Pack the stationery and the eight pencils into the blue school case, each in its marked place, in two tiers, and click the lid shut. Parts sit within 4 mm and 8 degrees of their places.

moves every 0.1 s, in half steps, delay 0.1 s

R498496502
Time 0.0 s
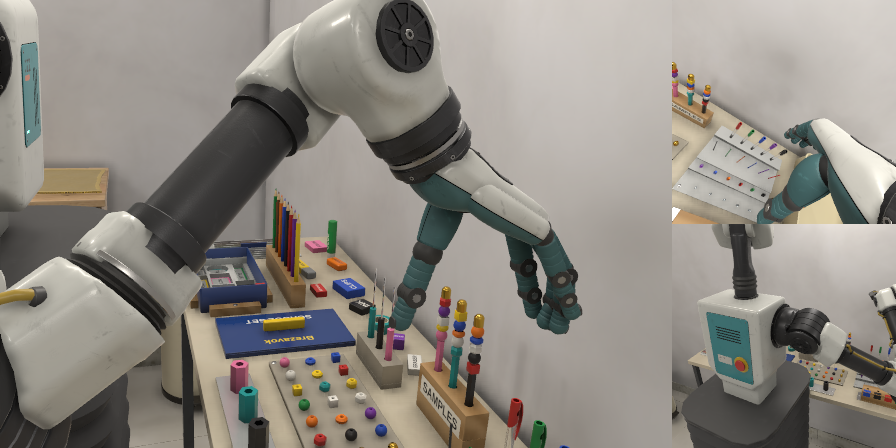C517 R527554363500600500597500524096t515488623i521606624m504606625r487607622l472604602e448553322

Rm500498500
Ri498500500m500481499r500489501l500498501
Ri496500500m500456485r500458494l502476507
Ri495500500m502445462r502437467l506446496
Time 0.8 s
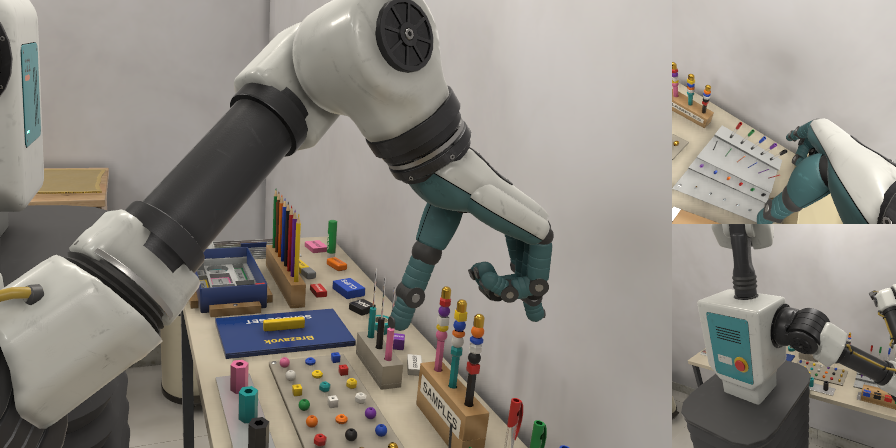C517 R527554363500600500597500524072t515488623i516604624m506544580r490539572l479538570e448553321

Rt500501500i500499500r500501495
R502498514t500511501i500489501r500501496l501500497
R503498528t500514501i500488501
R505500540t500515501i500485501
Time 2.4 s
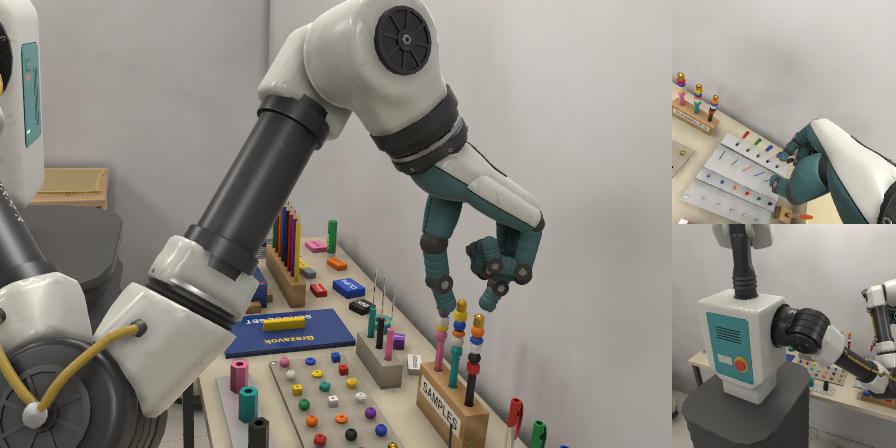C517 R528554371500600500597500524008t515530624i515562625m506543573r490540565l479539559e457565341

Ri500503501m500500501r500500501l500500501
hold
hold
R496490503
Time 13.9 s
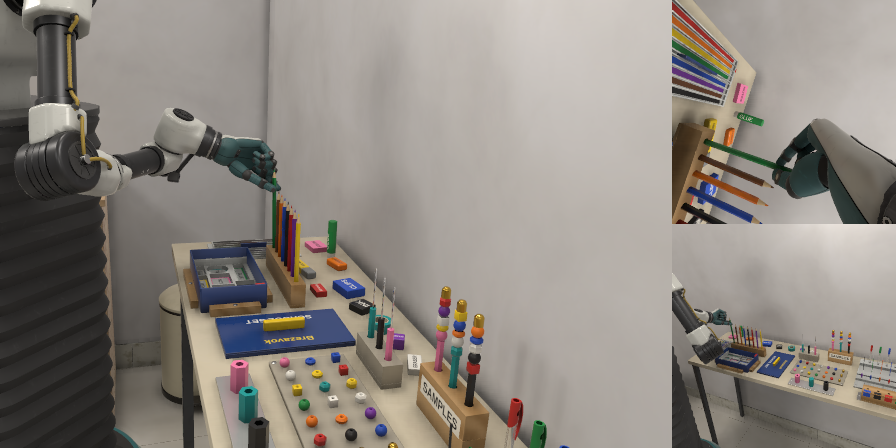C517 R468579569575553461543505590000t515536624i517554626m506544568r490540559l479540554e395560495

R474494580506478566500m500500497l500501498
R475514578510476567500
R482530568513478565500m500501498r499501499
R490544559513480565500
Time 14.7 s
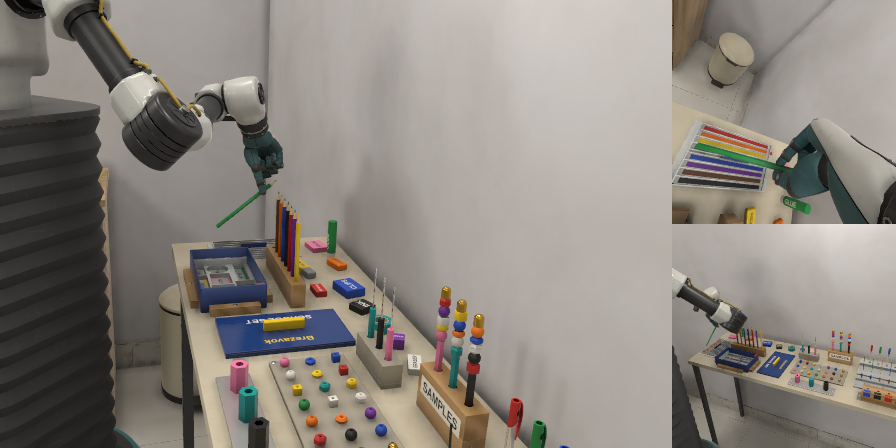C517 R462593593511598485500515599000t515537624i517554626m506545563r490542556l478542551e434542502

R531572517509482553500
R527566514508482547500
R520558511505484540500
R516546507504486532500
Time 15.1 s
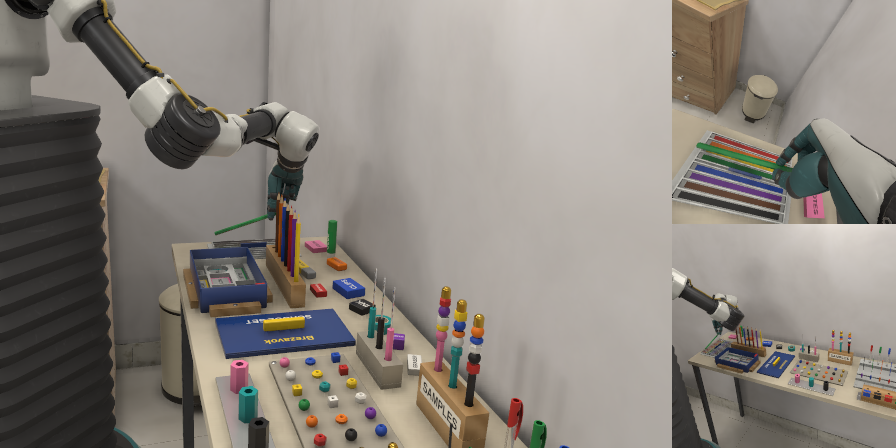C517 R466606596480598490485507599000t515537624i517554626m506545562r490542556l478542551e435547514

R509532506502488522500
R505514503500494510500
hold
hold
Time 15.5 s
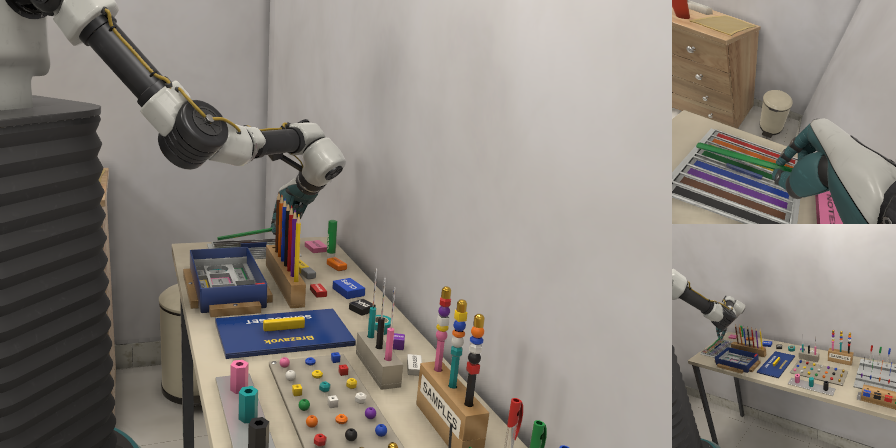C517 R468614598464593489476502597000t515537624i517554626m506545562r490542556l478542551e435550529

hold
R498498498
R498498498500500500500
R496502499
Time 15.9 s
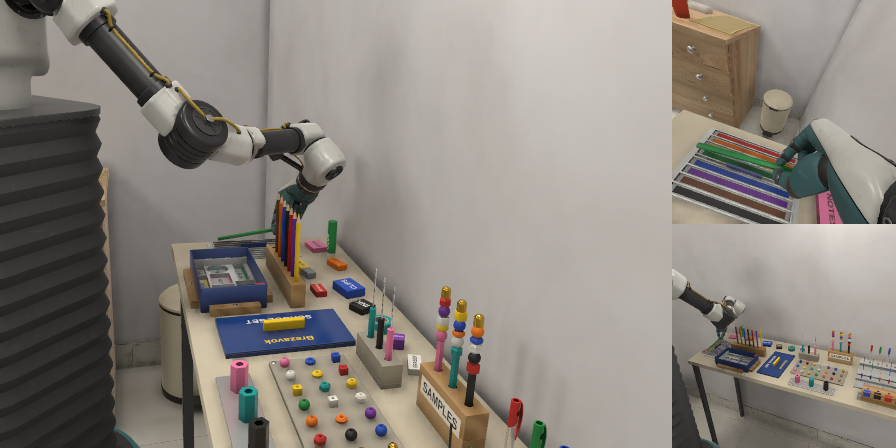C517 R468614597465593489476502597000t515537624i517554626m506545562r490542556l478542551e435550529

R493512497
R491522495
R493524497
R496518501
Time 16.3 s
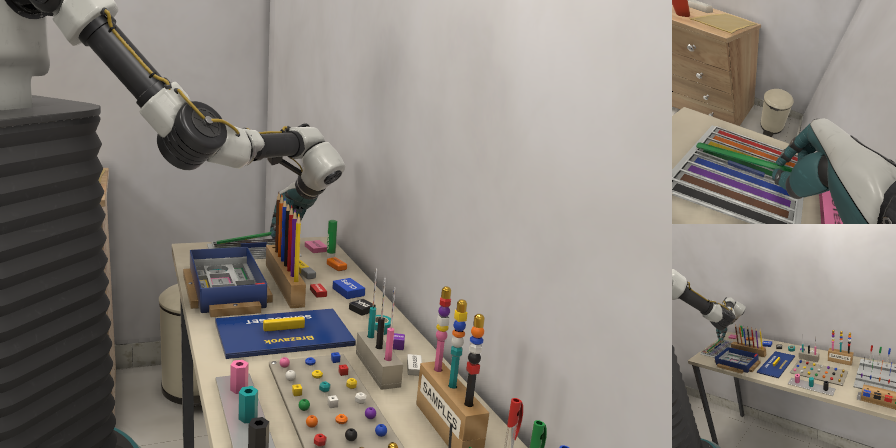C517 R467617597464593489476502597000t515537624i517554626m506545562r490542556l478542551e434551530

hold
R498500500
hold
hold
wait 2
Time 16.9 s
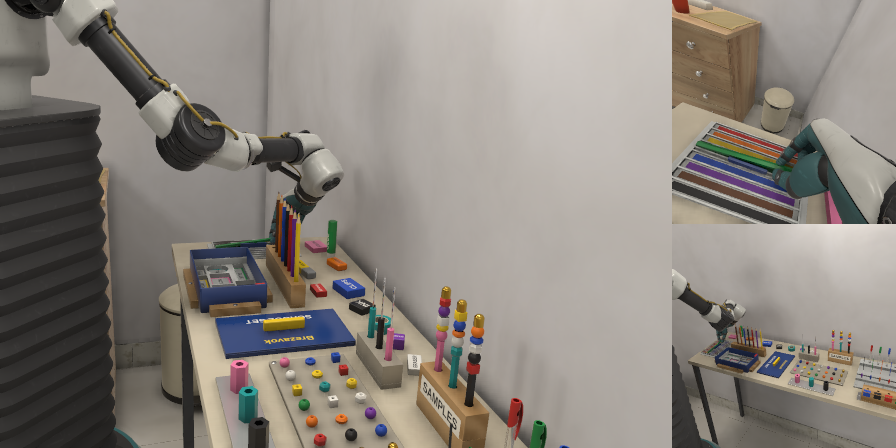C517 R467619597465593489476502597000t515537624i517554626m506545562r490542556l478542551e434552531

R498496498
hold
R498496498
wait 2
Rt502510497i501491497r500501500
Rt501504499i500496499
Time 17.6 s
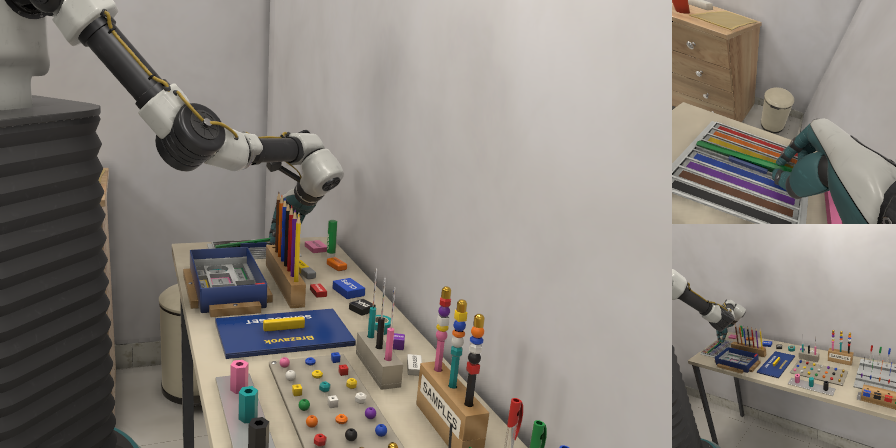C517 R467619596465593489476502597000t515537624i517554626m506545562r490542556l478542551e434552530

Rt500499500i500501500r500499500
Rt500497500i500502500r500499500
Rt500495500i500504500
Rt500491500i499511499m500499504r500500503l500499503
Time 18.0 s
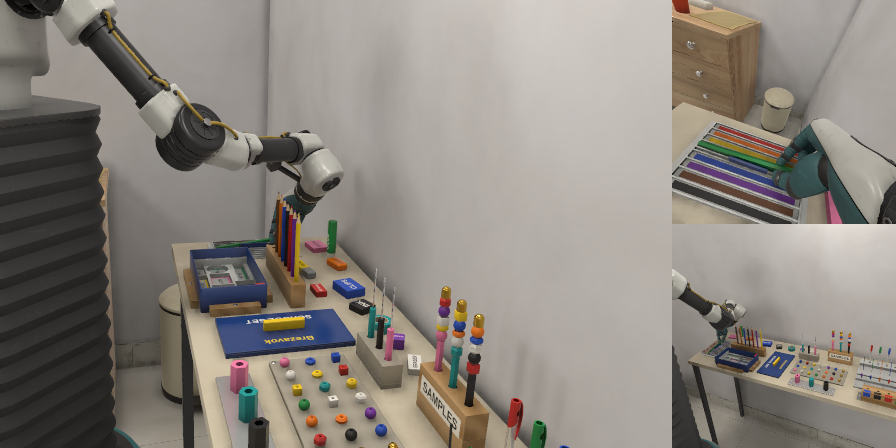C517 R467619596465593489476502597002t515534624i516556626m506545562r490542556l478542551e434552530

Rt500494500i499509499r500499503
Rt500498500m500499508r500499507l501498506
Ri499501500m500500505
R498480500m500500503l500500503
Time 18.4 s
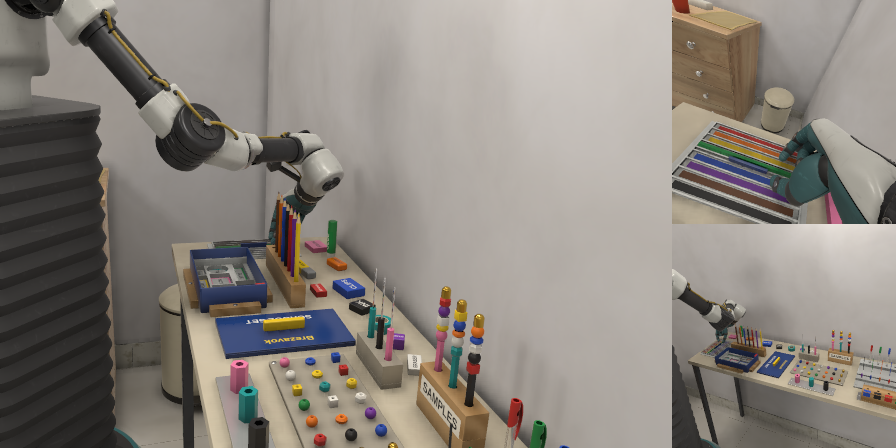C517 R467619596465593489476502597012t515528624i515565625m506543569r490540561l478540556e434552530

R498462498m500500502r500500502l500500502
R500452488502508487500m500500502r500500502l500500502
R496454476504516475500m500500502r500500502
R492458469506522466500m500500502
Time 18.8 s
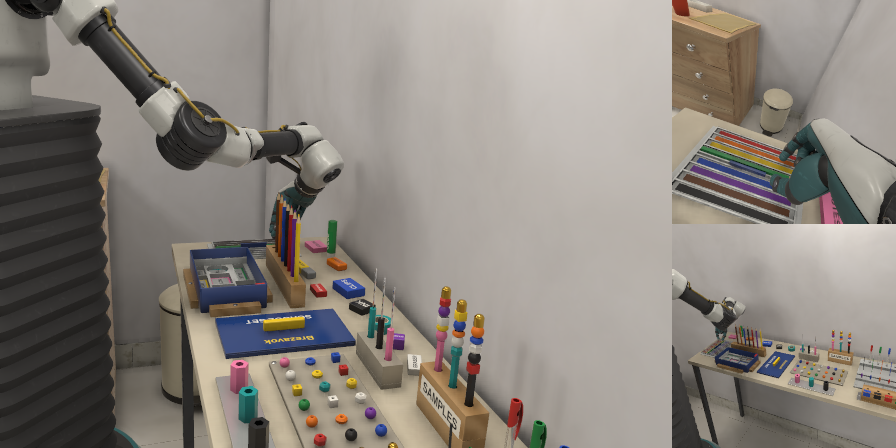C517 R468613595469595491480503598011t515529624i515565625m506543571r490540565l478539559e435548518

R490464467506524462500m500500502
R489470470503526461500m500500502
R489472472503526459500
R490474475501524461500
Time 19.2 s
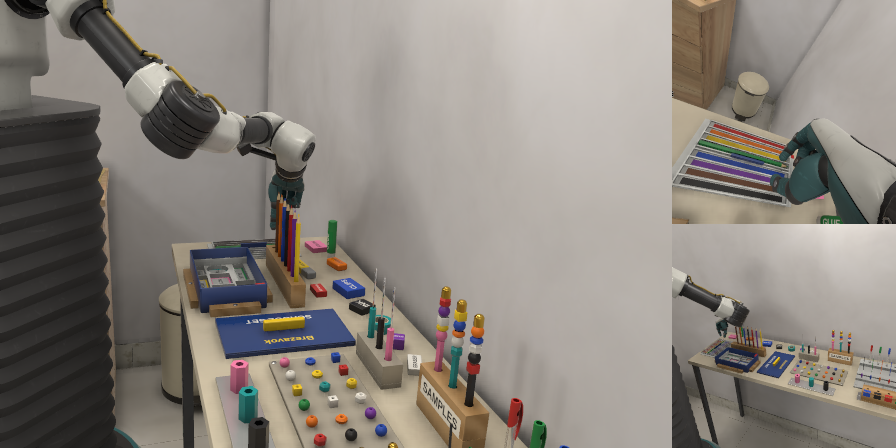C517 R468606588495600497498503600010t515529624i515565625m506543573r490541566l478539559e436535496

R490476475500522464500
R492478477498522464500
R493480475496524464500
R493476473492528457500
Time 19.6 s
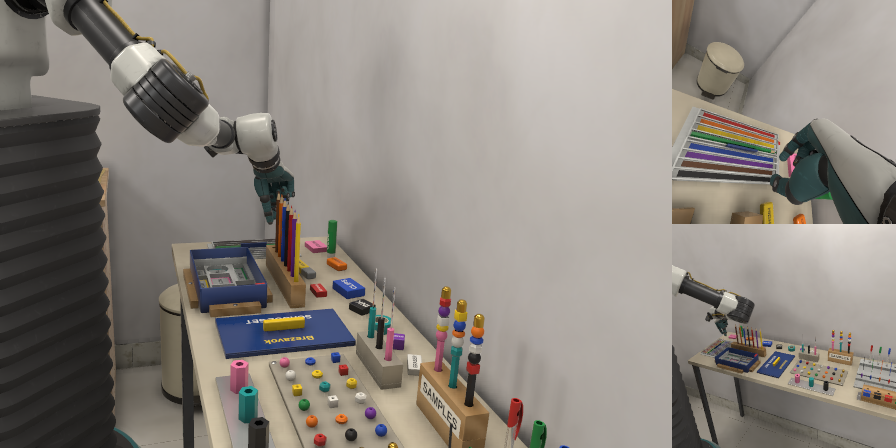C517 R467602583520598495514502599010t515529624i515565625m506543574r490541566l478539559e431532487

R494472467489532449500
R494470465484536446500
R496470464480538447500
R496472466474538448500
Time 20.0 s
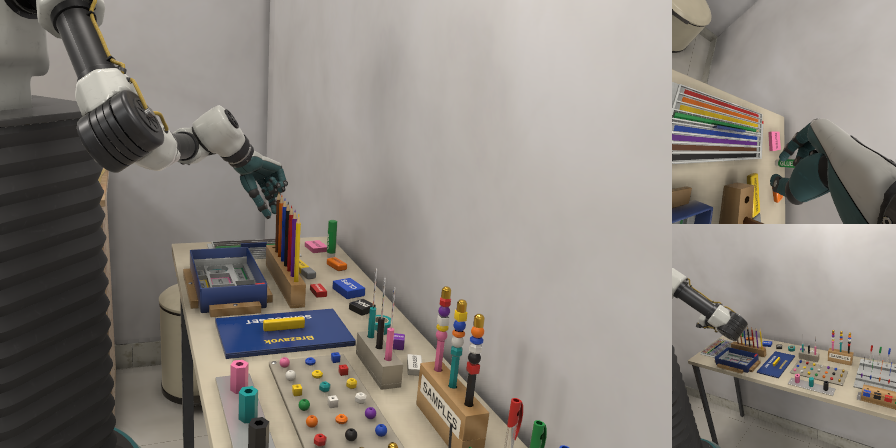C517 R467596575549585480537501593010t515529624i515565625m506543574r490541566l478539559e406552488

R498472464468540447500
R497474462464542447500
R504482465468534457500
R514494465474524470500
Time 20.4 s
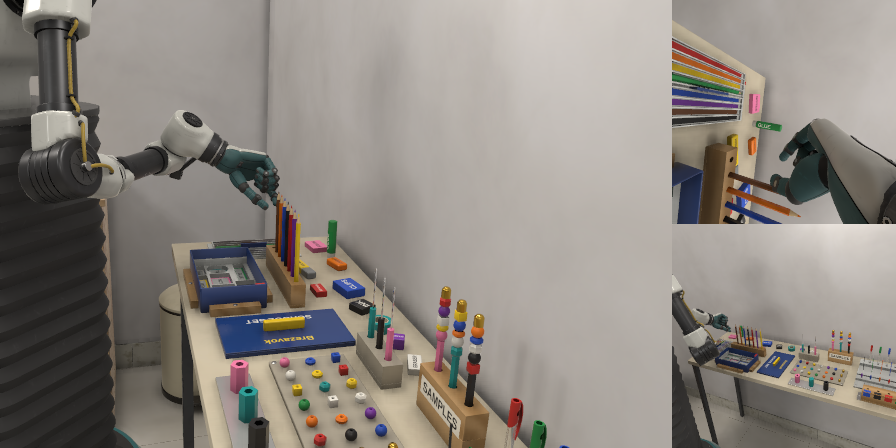C517 R467589566565557450561500579010t515529624i515565625m506543574r490541566l478539559e385565502

R523506470485512484500
R526512473
R516510485
hold
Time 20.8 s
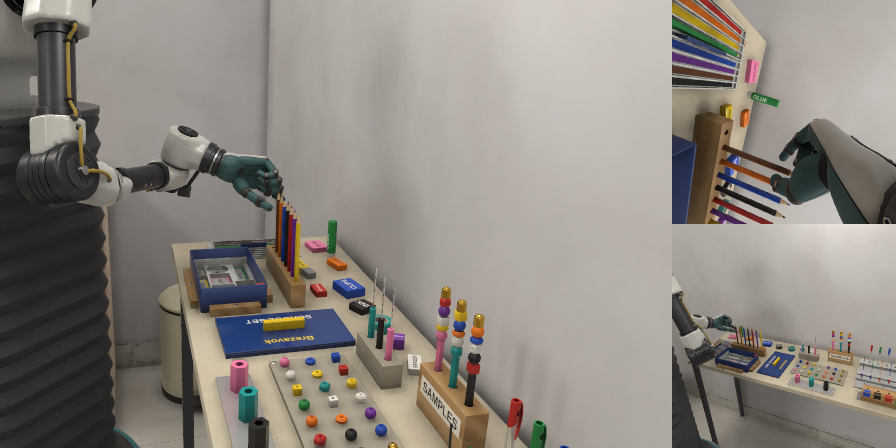C517 R472590560566546440567500574010t515529624i515565625m506543574r490541566l478539559e389564500

hold
R499496504
hold
Rt500505500i500496500
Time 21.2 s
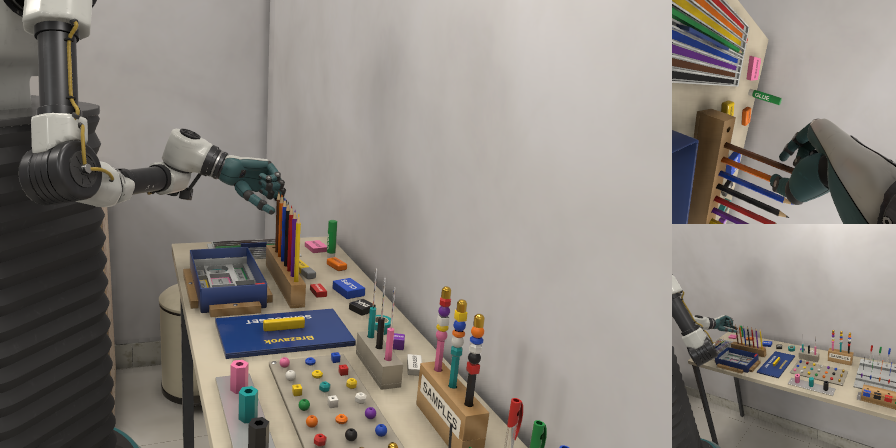C517 R471591559566546440567501574010t515529624i515565625m506543574r490541566l478539559e389564500

hold
Rt500505500i500495500
Rt500504500i501495500
Rt500504500i501495500
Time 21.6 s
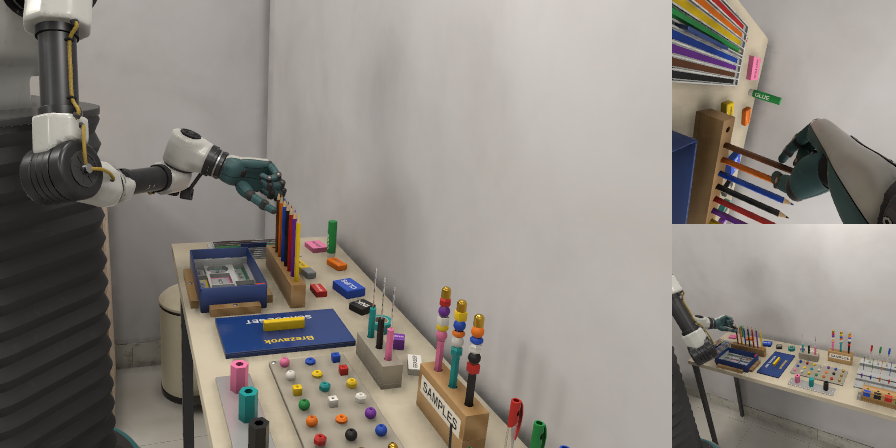C517 R472591559566546440567501574003t515534624i515560625m506543574r490540566l478539559e389564500

Rt500504500i501495500
Rt500504500i500495500
Rt500502499i500498499
Rt501506498i501494498m500500499r500500499l501500499
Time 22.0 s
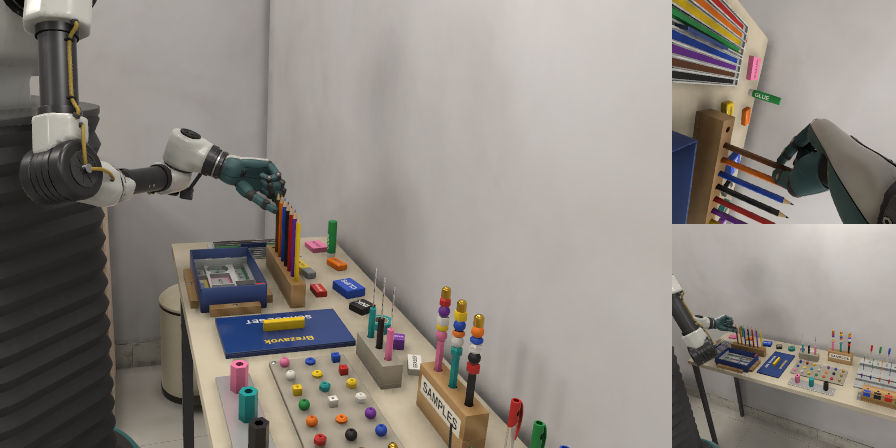C517 R472591559566546440567501574000t515537625i516557626m506543574r490541566l478539559e389564500

Rt501510496i502490496m500500497r500500497l501500497
R498490502t501511496
R498470502t501511496i502489496m500500497r500500497
R499450506500500502500m500500497r500500497l500500498
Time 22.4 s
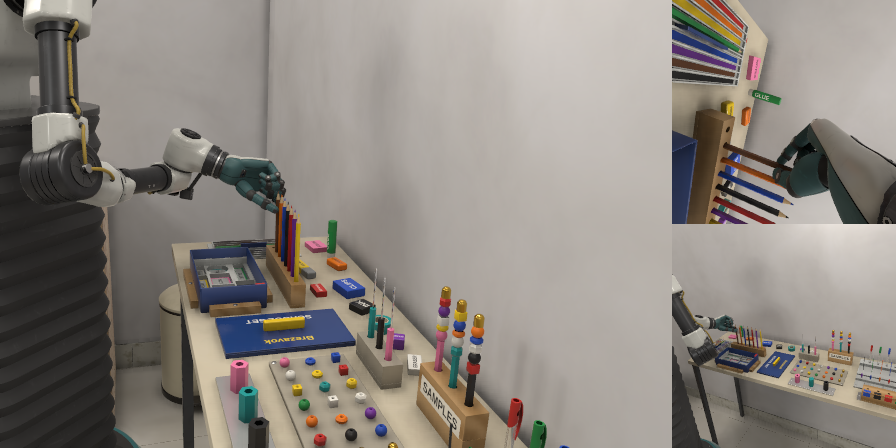C517 R472590559566546440567501574000t515538624i516556625m506543571r490540563l479539557e390563500

R501434516502496510500m500500497l500500498
R504438534504488524500m500500497r500500497l500501498
R509462553509480539500
R516484568513476551500t501510497m500500497r500501497l500501498
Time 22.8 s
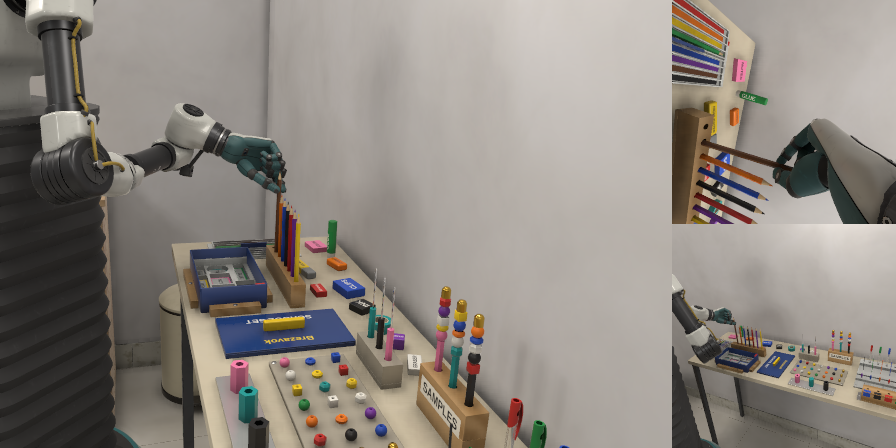C517 R472579564563554445562506578000t515538624i517556625m507543568r490540560l479540554e400562500

R520498578512474557500
R520504580510474559500m500500497l500501498
R517514574508476559500m500501498r499501498l500501498
R514522569509476561500
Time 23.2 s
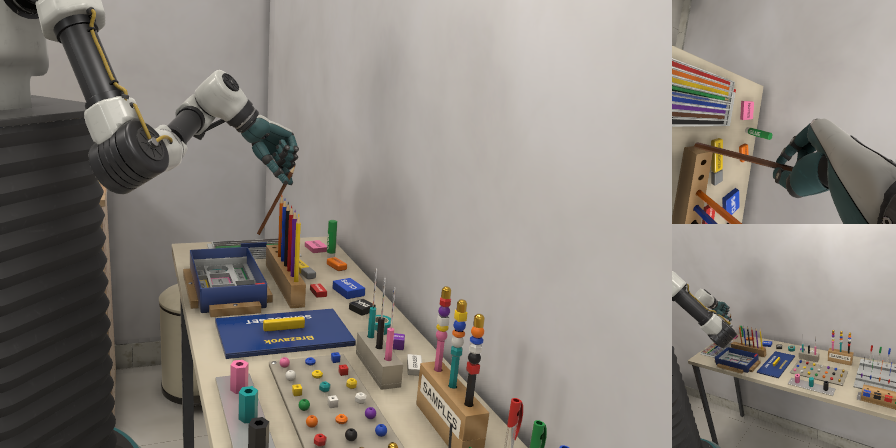C517 R476580579546579460542520588000t515538624i517556625m507544564r490541557l478541552e424551504

R510536559513476563500
R506552544517474564500
R498568525519472564500
R493580507523470563500
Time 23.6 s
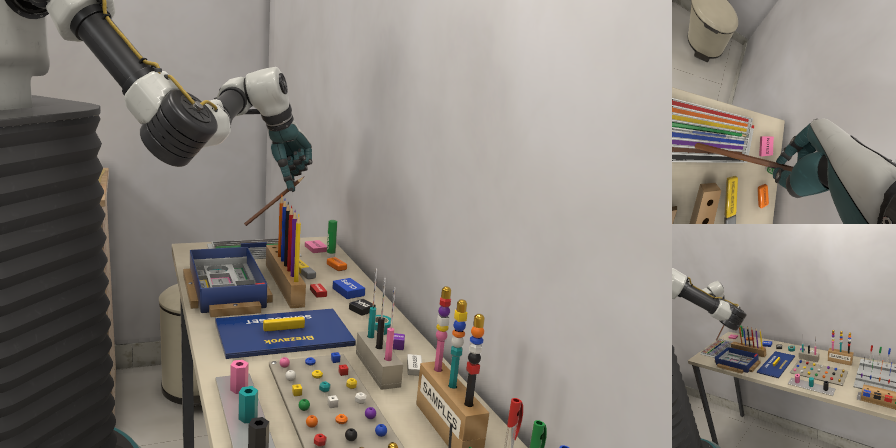C517 R477587589518594470519526595000t515538624i517556625m507544564r490542556l478542551e436543507

R489586496525470561500
R487586486522470557500
R485578482521474549500
R483560485516478536500
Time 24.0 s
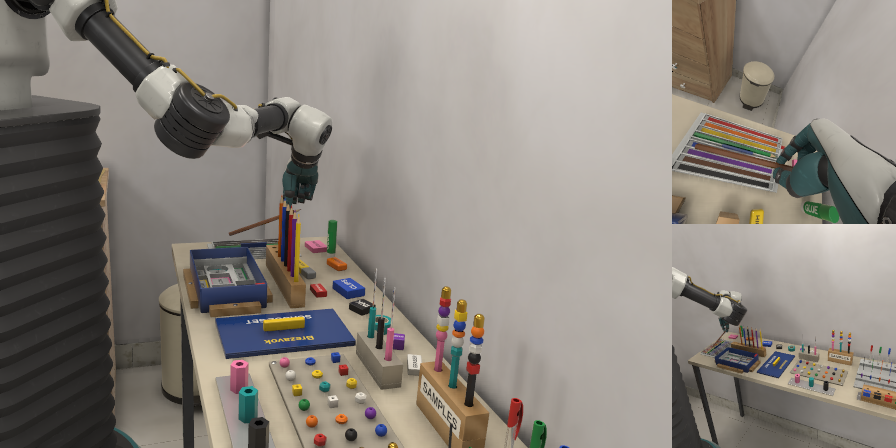C517 R474606589478596485486512598000t515538624i517556625m507545564r490542556l478542551e439543515

R486538490510484523500
R491516495504492511500
hold
Rt503510497m500501499r500501500
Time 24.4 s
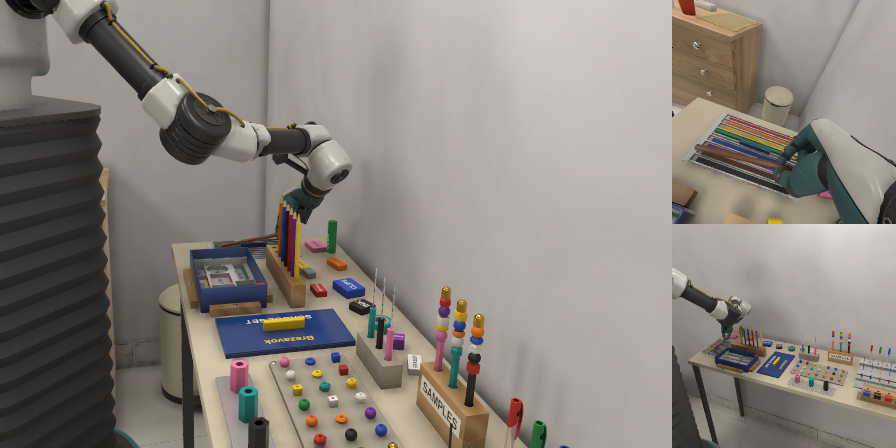C517 R472613587465593489476503597000t515538624i517556625m507545564r490542556l478542551e438546521

hold
hold
R497506496500502500500
R495518495500506502500
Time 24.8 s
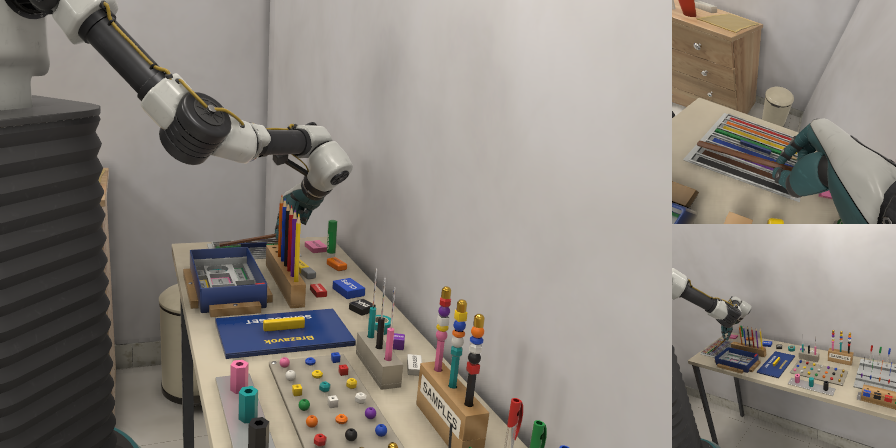C517 R472614587465593489476503597000t516538624i517556625m507546563r490543556l478542551e438546521

R495524495
R495524497
R498514500
hold
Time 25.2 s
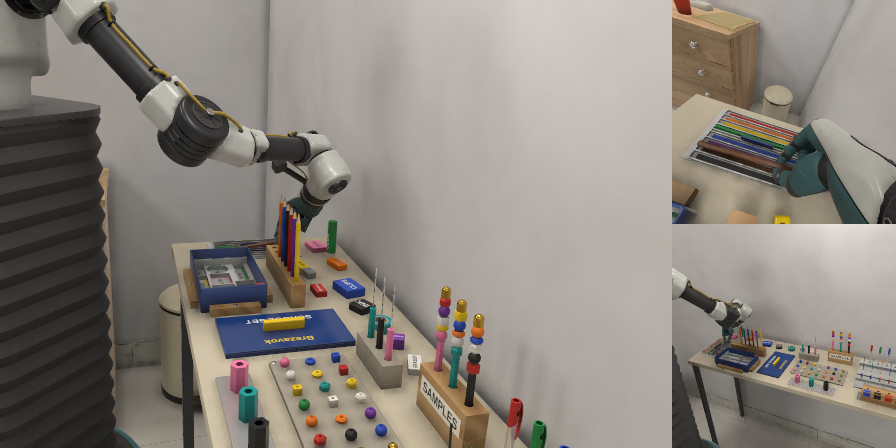C517 R471619586463593490478502598000t516538624i517556625m507546563r490543556l478542551e437548522

hold
hold
Rt501506498i501493497
Rt500501500i500499500
Rt500498500i500502500
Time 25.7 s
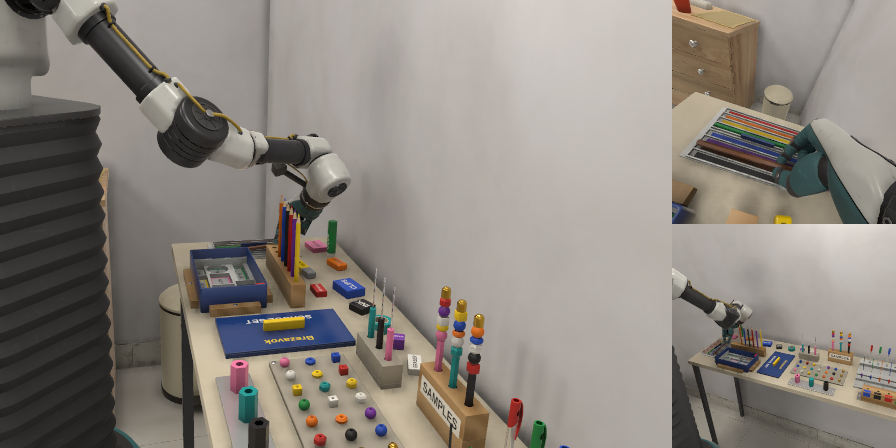C517 R471619586464593490478502598000t516538624i517556625m507546563r490543556l478542551e437548523

Rt500496500i499504500
Rt500492500i499508500m500500502r500499501l500499501
Ri499507500m500501504r500497503
Rm500499505r500498506l501498505
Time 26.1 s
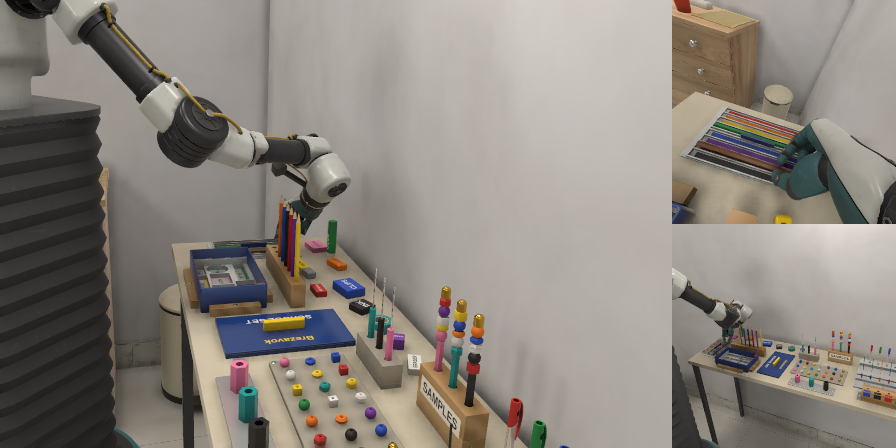C517 R471619586464593490478502598004t515534624i516560625m507545563r490542556l478541551e437548523

Rm500498507l501499504
R498490500m500498506r500500503
R498472500i499500500m500501503r500500502l501499503
R495458497497502494500m500500502r500500502
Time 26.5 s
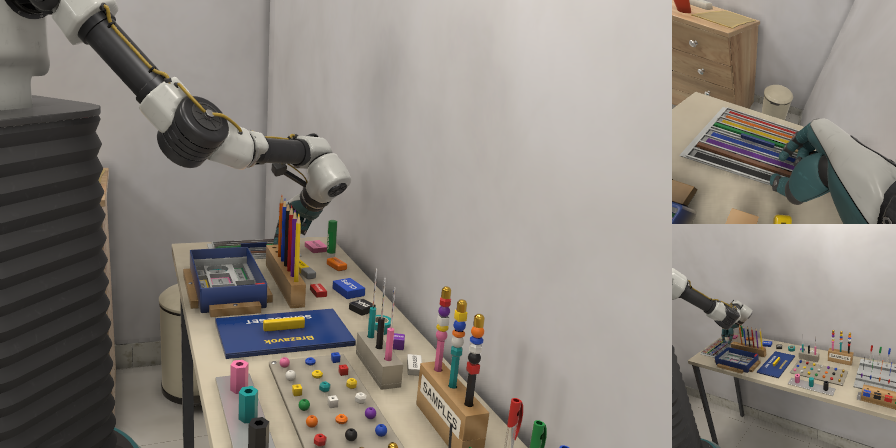C517 R471619586464593490478502598010t515529624i516565626m507544571r490540562l479540555e437548522

R486456488489508484500m500500502r500500502l500499503
R476460478483514473500r500500502
R465464472477518463500r500500502
R458470469472518456500m499500501l500501501
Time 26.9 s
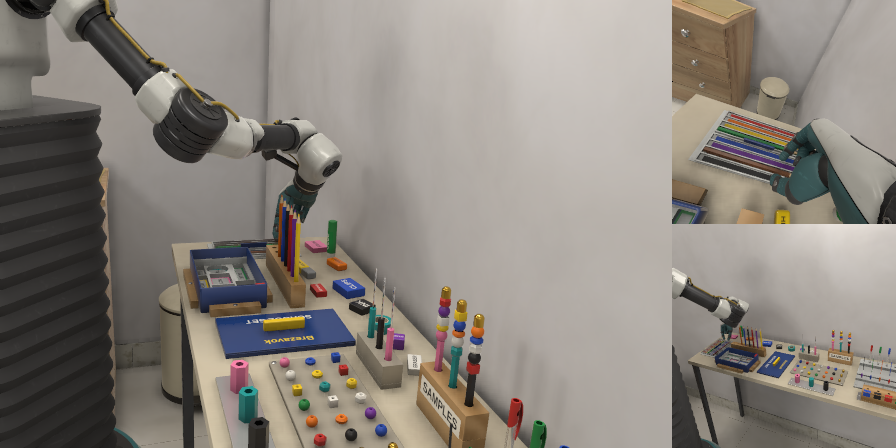C517 R469610583476596484486513598011t515529624i515565626m507544573r490540565l478538559e438539505

R457472465469518451500
R461468462471520448500
R472462458480522445500
R488460455492524443500
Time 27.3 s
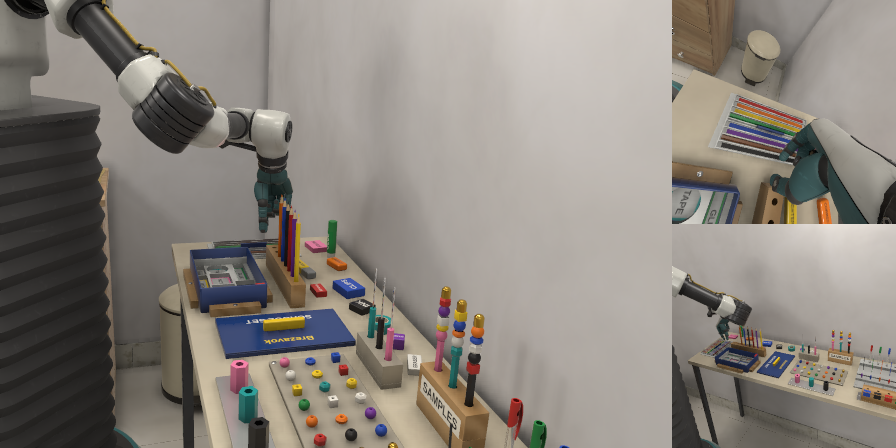C517 R462605574506594466508534594011t515529624i515565626m506544574r490540566l478539560e432536493

R498458456501526439500
R507460460507526438500
R510464466506526440500
R511470472498524443500
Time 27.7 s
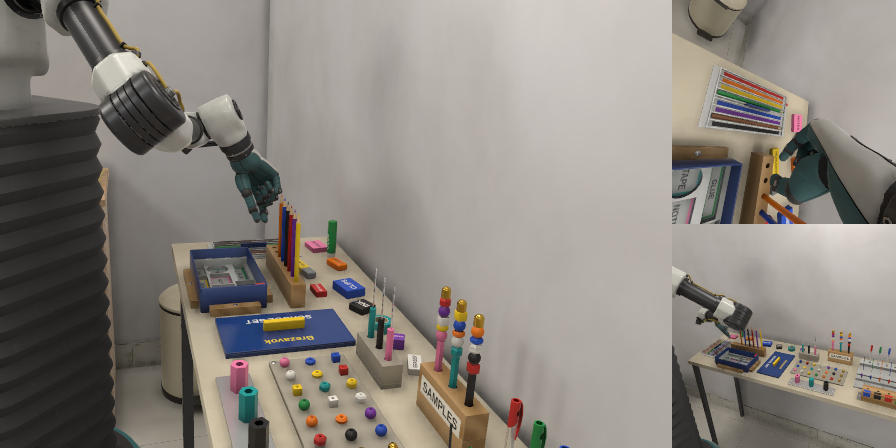C517 R463597566534587464534525591011t515529624i515565626m506544574r490540566l478539560e424537484

R511474480492524445500
R513478481486526444500
R515480483482528442500
R517488483481524451500
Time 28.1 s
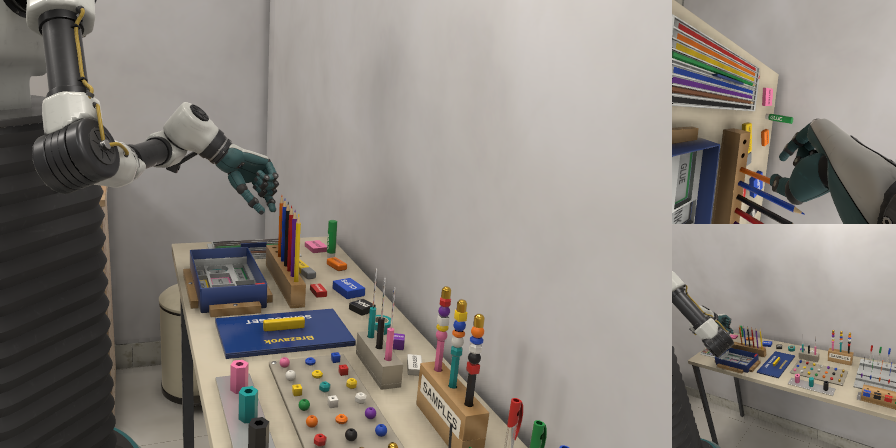C517 R466591560557568454556509583011t515529624i515565626m506544574r490540566l478539560e398556489

R523498480485518464500
R528508477490512479500
R528514477
R518510485
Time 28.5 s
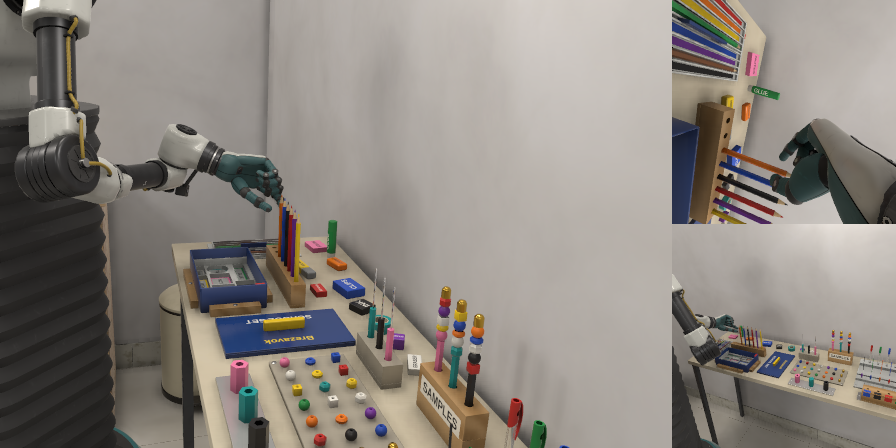C517 R472589555565546440568500573011t515529624i515565626m506544574r490540566l478539560e392560494

R507504495
hold
hold
hold
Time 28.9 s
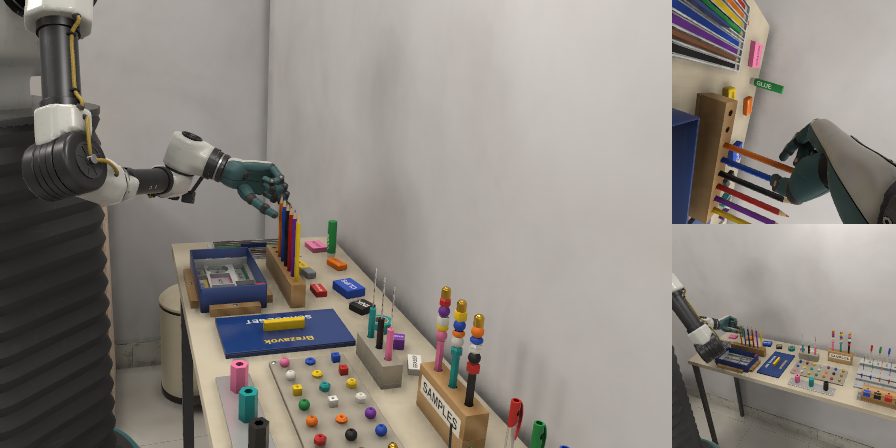C517 R474591553565545439568500573011t515529624i515565626m506544574r490540566l478539560e393559493

R498498502
hold
R499498504
R499500504
hold
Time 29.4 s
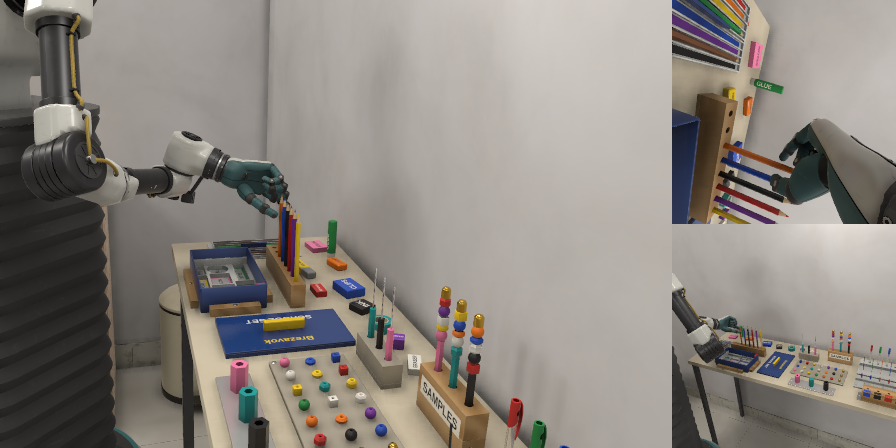C517 R474591553565546439568500573011t515529624i515565626m506544574r490540566l478539560e393559493

hold
Rt499502500i500497500
Rt500505500i501494500
hold
Rt500505500i501494500
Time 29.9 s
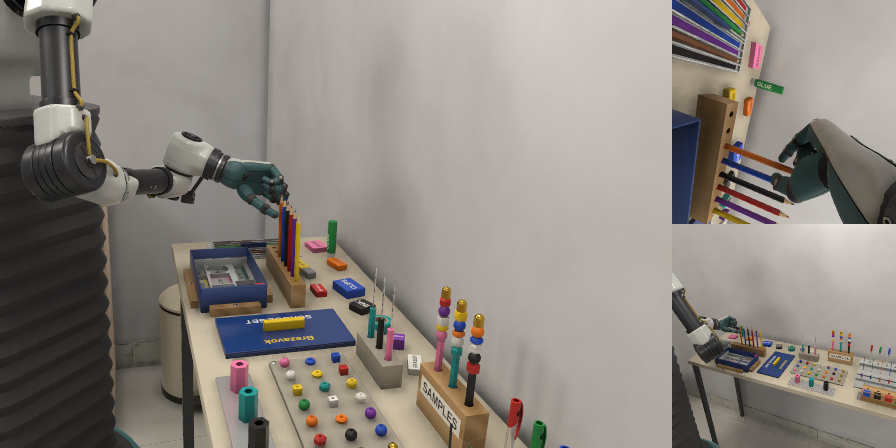C517 R474591553565546439568500573005t515533624i516560626m506544574r490540566l478539560e393560493

Rt500504500i501494500
Rt499504500i500494500
Rt500504500i501494500
Rt500502499i500496499
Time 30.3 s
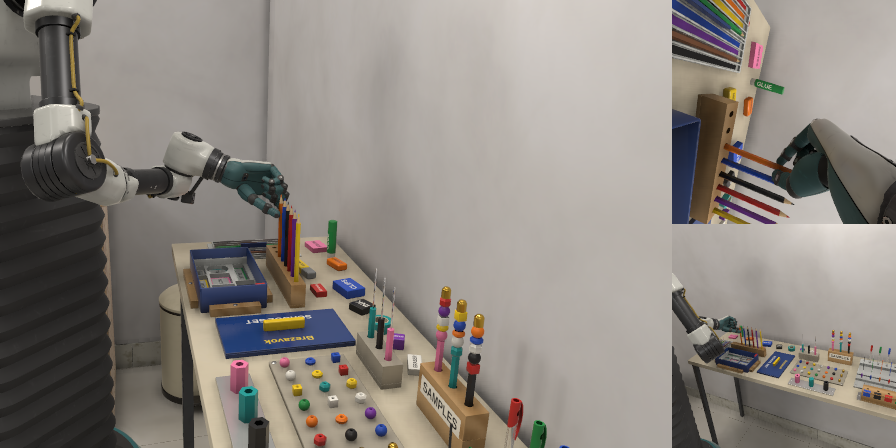C517 R474591553565545439568500573000t515536625i516556626m506544574r490540566l478539560e393560493

Rt501507498i501493497m500500498r500500499l501500499
Rt501511496i501489495m501500497r500500497l501500497
Rt501512496
R498482502t501513496i502489496m500500497r500500497l501500497
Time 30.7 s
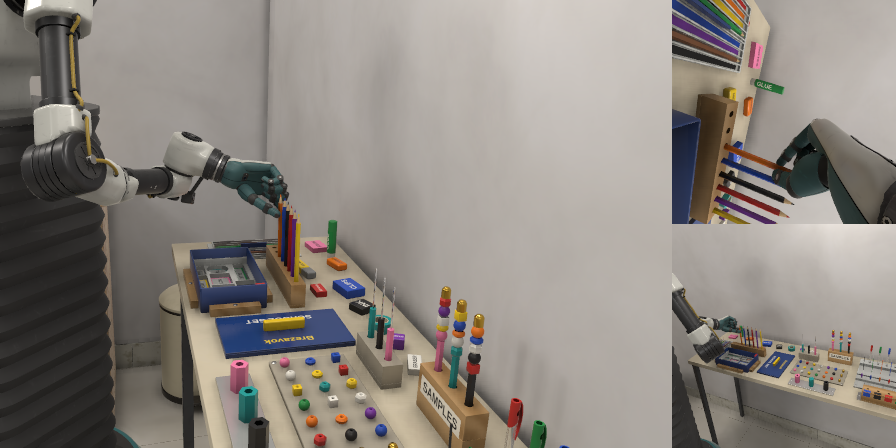C517 R474591553565546439568500573000t515536624i516554625m506544572r490540564l479539558e393560493

R499462504t501512496i502488496m500500497r500500497l501500498
R496444513501498506500m500500497l500500498
R494438523504496513500m500500497r500500497l500500498
R487440553510492531500
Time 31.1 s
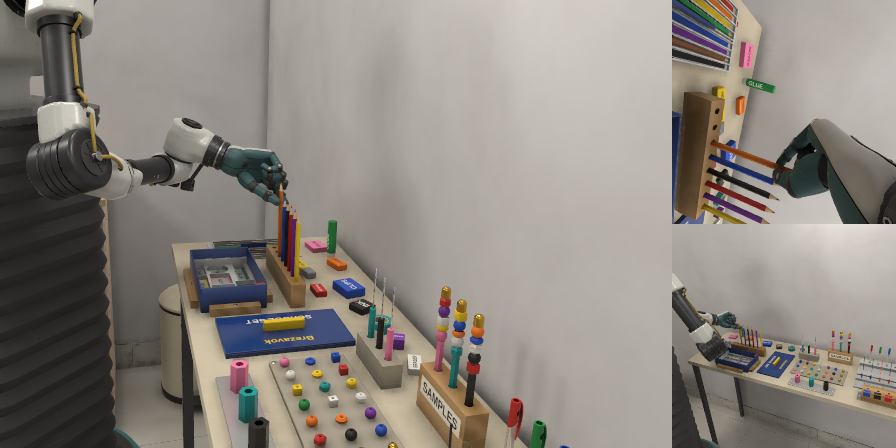C517 R473582555564549441567502574000t515537624i516555626m506544568r490540560l479539555e398558492

R481452587515486552500m500500497r500501497l500501498
R480478607519476564500
R485504612521466563500m500500497r500501498l500501498
R491530601525460561500
